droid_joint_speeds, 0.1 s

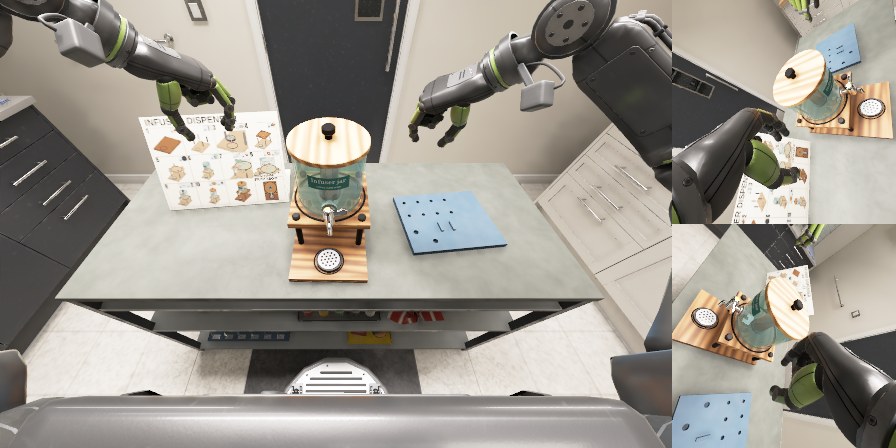R joints 92 51 -65 98 97 -76 -27, 516 -188 355, 25 -9 -96, 34 94 0, 22, tips 15 22 124, 15 72 126, 7 44 74, -10 40 66, -22 39 60. L joints 111 59 -83 100 103 -75 -10, 491 234 391, 12 10 -99, -62 78 0, 51, tips 15 -14 124, 24 -79 125, 6 -79 125, -10 -40 66, -21 -39 59. Torso joints 462. Base. Head 0 52. Camera 99 1 604, 62 0 -78, 0 -100 0

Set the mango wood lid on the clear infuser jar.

[0.00, 0.00, 0.00, -0.01, 0.00, 0.00, -0.01, 0.77, 0.000, 0.000, 0.000, 0.000, 0.000, 0.000, 0.000, 0.000, 0.000, 0.000, 0.000, 0.000, 0.000, 0.000, 0.000, -0.09, 0.26, 0.03, 0.08, 0.04, 0.00, -0.20, 0.47, 0.000, 0.000, 0.000, 0.000, 0.000, 0.000, 0.000, 0.000, 0.000, 0.000, 0.000, 0.000, 0.000, 0.000, 0.000, 0.000, 0.000, 0.000, 0.00, 0.00, 0.00]
